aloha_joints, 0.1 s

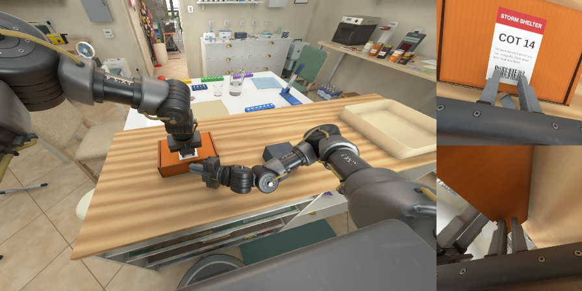R joints 69 33 -118 126 33 -42 -16, 487 -3 58, 62 72 -30, -42 -1 -91, 8. L joints 114 -3 -119 97 -60 5 11, 539 7 92, 26 1 -96, 2 -100 0, 30. Torso joints 688. Base. Head -14 46. Camera 129 -19 545, 67 -17 -72, -24 -97 0
[1.992, -0.059, -2.074, 1.697, -1.052, 0.092, 0.193, 0.27, 1.210, 0.578, -2.056, 2.196, 0.577, -0.737, -0.271, 0.08, 0.688, 0.000, 0.000, 0.000, -0.244, 0.804]

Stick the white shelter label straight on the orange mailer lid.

[2.069, 0.023, -2.032, 1.764, -1.082, 0.170, 0.175, 0.34, 1.227, 0.689, -2.095, 2.287, 0.581, -0.641, -0.299, 0.32, 0.690, 0.000, 0.000, 0.000, -0.241, 0.804]
